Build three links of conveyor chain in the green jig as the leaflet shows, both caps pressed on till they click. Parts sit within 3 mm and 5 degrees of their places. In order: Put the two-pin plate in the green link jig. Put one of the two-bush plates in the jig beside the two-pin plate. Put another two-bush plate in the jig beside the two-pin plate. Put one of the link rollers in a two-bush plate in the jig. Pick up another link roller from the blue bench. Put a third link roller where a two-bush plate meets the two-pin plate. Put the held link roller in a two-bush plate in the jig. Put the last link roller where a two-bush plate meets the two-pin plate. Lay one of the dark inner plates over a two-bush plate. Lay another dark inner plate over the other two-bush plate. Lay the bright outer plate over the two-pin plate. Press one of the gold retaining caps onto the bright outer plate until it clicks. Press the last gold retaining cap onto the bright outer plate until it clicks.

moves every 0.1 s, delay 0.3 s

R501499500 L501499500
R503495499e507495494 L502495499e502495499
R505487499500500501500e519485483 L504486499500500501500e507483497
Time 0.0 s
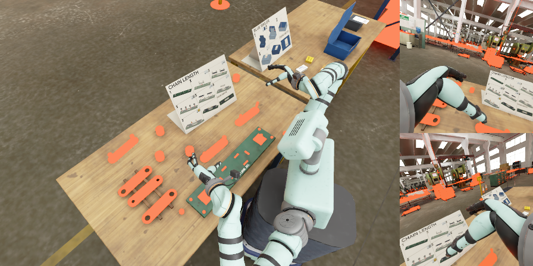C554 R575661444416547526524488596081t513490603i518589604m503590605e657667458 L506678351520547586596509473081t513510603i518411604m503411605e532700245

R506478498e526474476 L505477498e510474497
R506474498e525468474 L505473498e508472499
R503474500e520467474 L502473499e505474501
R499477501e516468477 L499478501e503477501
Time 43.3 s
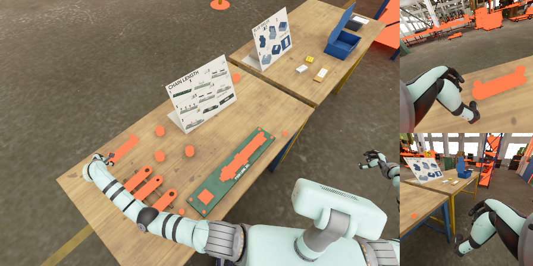C554 R676716371453576544567500574032t513508592i513570592m505536562e700737286 L389743392528586543584499446033t513492592i513430592m505463563e451726315

B501509487
B500504494
hold
hold
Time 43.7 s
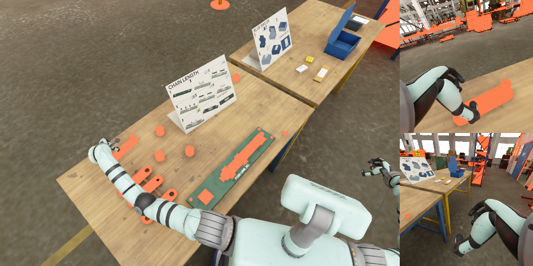C554 R676716363457577548574500567032t513508592i513570592m505536562e692737276 L393743412532586540579499438033t513492592i513430592m505463563e447727329

hold
hold
hold
hold
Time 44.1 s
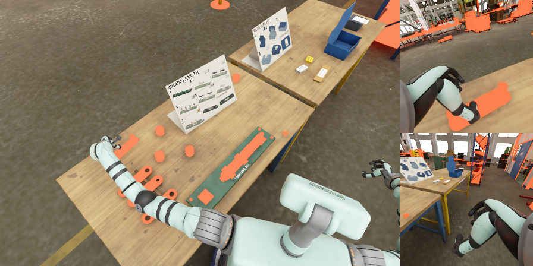C554 R677716362457576548575500566032t513508592i513570592m505536562e691737276 L394743412532586540578500438033t513492592i513430592m505463563e447726330

hold
L502508499
L503519501
L502528501
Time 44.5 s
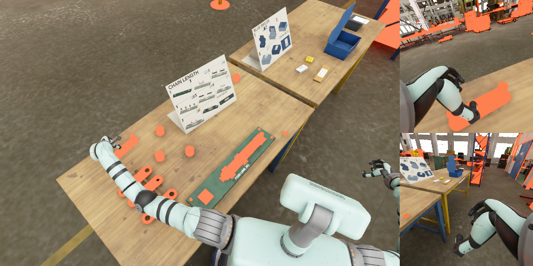C554 R676716362457576548575500566032t513508592i513570592m505536562e692737276 L393743413532586540578499438033t513492592i513430592m505463563e447726330

L501534500501500500500
L501535499
L501532499
L501523499
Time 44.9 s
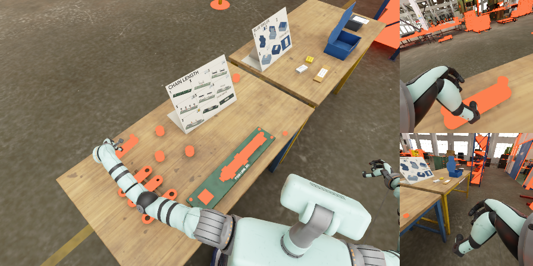C554 R676716362457576548575500566032t513508592i513570592m505536562e692737276 L394751413532586540578499438033t513492592i513430592m505463563e448730329

L501514499
L500506499
hold
hold
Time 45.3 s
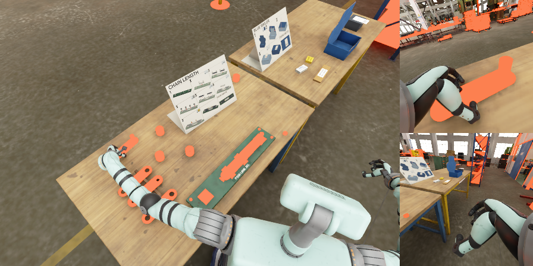C554 R676716362457576548575500566032t513508592i513570592m505536562e692737276 L394765413532585541578500438033t513492592i513430592m505463563e451734330

hold
L500503498t501495499i501505500
L500503498501499499500
Lt500496499i500501500
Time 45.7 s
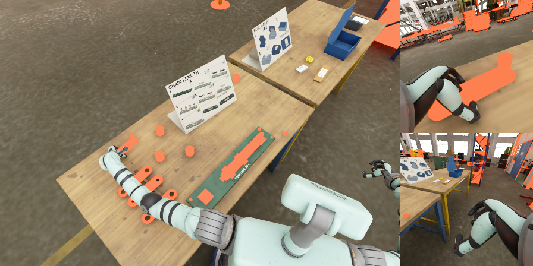C554 R677716362457576548575500566032t513508592i513570592m505536562e692737276 L394766413532586540578500438033t513492592i513430592m505463563e451734330

Li500503499m500500499
Lt500491499i501510497m500500497
Lt500484497i502516494
Lt501484497i503516495m500500497
Lt501481495i503518494m500500497
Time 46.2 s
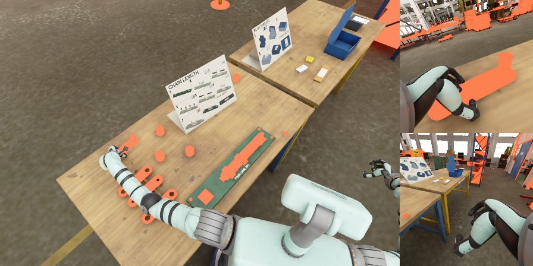C554 R677716362457576548575500566032t513508592i513570592m505536562e692737276 L394766413531586540578500438028t513489591i513433591m505463561e451734330

hold
Lm500500497
hold
L499501499
L499499499m500500498
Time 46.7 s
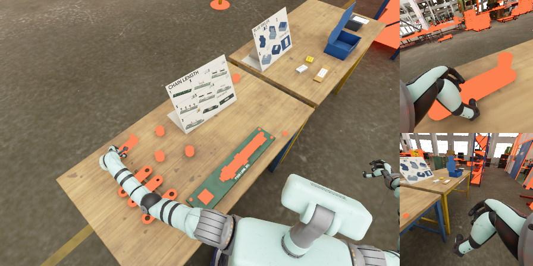C554 R677716362457576548575500566032t513508592i513570592m505536562e692737276 L395766413531586539578500438027t514488592i513433591m505463556e451734330

L499498499
L500496498
L500495498m500499498
L500492499
L500488499
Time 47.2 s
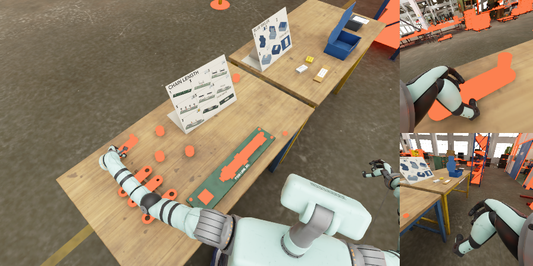C554 R676716362457576548575500567032t513508592i513570592m505536562e692737276 L394766413532586539578500438027t514488592i513433591m505463555e451734330

L501485499
L501482498
L501480498
L501477498
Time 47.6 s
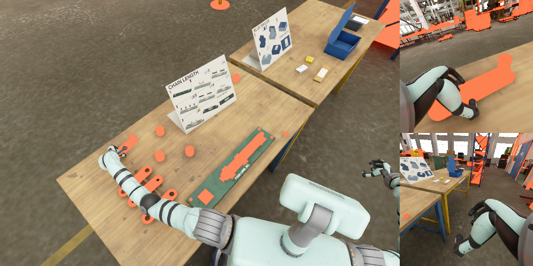C554 R676716362457577548575500567032t513508592i513570592m505536562e692737276 L394765413532586540579500438027t513487592i513433592m505462553e450734329

L501481498
hold
hold
hold
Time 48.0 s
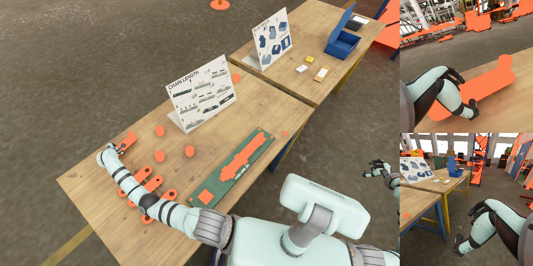C554 R676716362457576548575500566032t513508592i513570592m505536562e692737276 L394758413532586541579500438027t513487592i513433592m505462553e449732329

L503486498500501500500
L508476498500502500500
L520475496501506500500
L534479494501510500500
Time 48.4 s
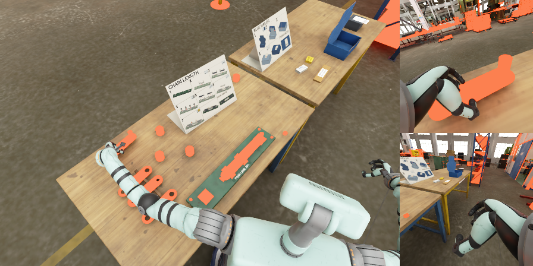C554 R676716362457577548575500566032t513508592i513570592m505536562e692737276 L394756413532586541579500438027t513487592i513433592m505462553e449732329

L544484492500513499500
L550488492500515499500
L552490492500516499500e507516490
L552490492499516499500e506513492
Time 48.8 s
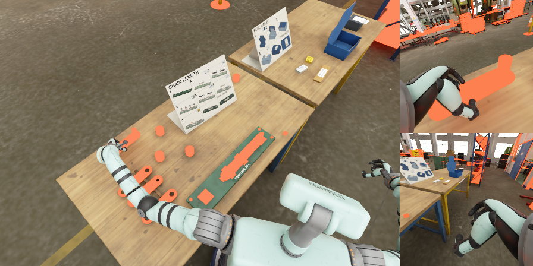C554 R676716362457577548575500566032t513508592i513570592m505536562e692737276 L403748412535586538573501432027t513487592i513433592m505462553e449734325

L552490493499516499500
L553491492500516498500
L553490492500516498500
L552490492499516499500e503504497
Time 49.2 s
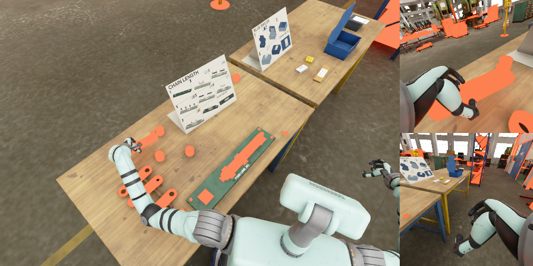C554 R676716362457577548575500566032t513508592i513570592m505536562e692737276 L425745409542586529556500417027t513487592i513433592m505462553e451742320

L552490492500516499500
L553490493500516498500
L553491493499516498500e501500503
L552490493499515499500e502500506
